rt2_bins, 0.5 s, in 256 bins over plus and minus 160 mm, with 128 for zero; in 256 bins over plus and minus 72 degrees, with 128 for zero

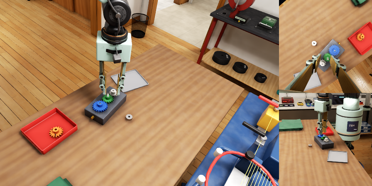R 551 -424 129, 0 0 -100, -70 71 0, 44. Camera 73 -873 736, 61 39 -68, 64 -76 13

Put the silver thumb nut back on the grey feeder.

0 137 79 129 128 127 196 192
